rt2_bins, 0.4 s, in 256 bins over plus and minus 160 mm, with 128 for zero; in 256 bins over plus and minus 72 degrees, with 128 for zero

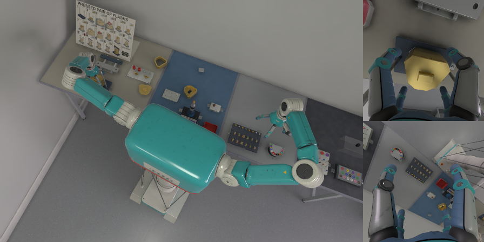R 338 -362 1282, 0 0 -100, 0 100 0, 126, tips 0 -73 123, 72 0 123, 0 72 123, -72 0 123. L 257 713 930, 1 -2 -100, 92 -39 1, 112, tips 0 63 123, 62 0 123, 0 -62 123, -63 0 123. Base. Camera -340 -91 2419, 38 10 -92, 47 -88 10

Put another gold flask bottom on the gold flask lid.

0 128 128 128 128 128 128 0 128 128 128 128 128 128 128 128 128 128 128 128 128 129 158 128 128 128 29 128 127 128 128 128 128 128 128 128 128 128 128 128 128 128
